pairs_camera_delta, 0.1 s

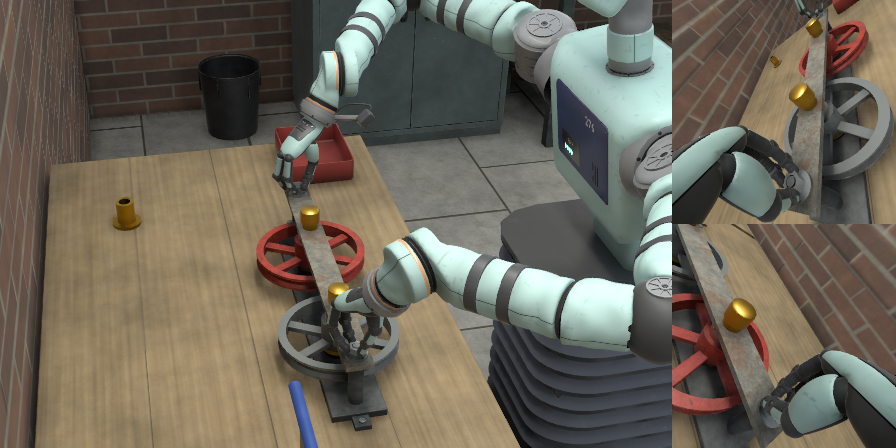R -64 -67 1715, 1 84 54, -80 33 -50, 2, tips 24 36 101, 18 51 104, 2 50 104. L 28 164 1348, 1 85 53, 82 30 -49, 9, tips 8 -29 103, 20 -51 105, 3 -50 105. Base. Camera 970, 0 -85 -53

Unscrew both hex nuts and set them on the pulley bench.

R: position x=+0 y=-1 z=+1 rotation rx=-0.4 ry=-20.3 rz=-12.9 grip=-2 thumb thumb_x=-12 thumb_y=+15 thumb_z=-7 index index_x=-1 index_y=-18 index_z=-7 middle middle_x=+1 middle_y=-7 middle_z=-3 | L: position x=+2 y=+0 z=+0 rotation rx=+0.1 ry=-20.7 rz=-13.1 grip=-9 thumb thumb_x=+9 thumb_y=-10 thumb_z=-3 index index_x=-3 index_y=+11 index_z=-4 middle middle_x=+0 middle_y=+3 middle_z=-1 | base forward=+0 left=+0 turn_left=+0.0
